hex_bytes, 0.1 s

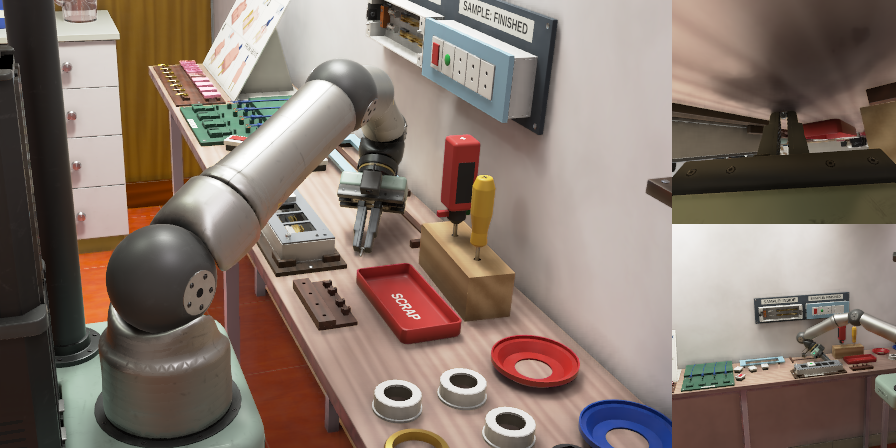R 63 603 1298, -17 64 -75, 97 0 -22, 8. Base. Camera 619, 1 40 92, 100 -3 0

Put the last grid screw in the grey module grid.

7C28017D1815815816FF8800800800
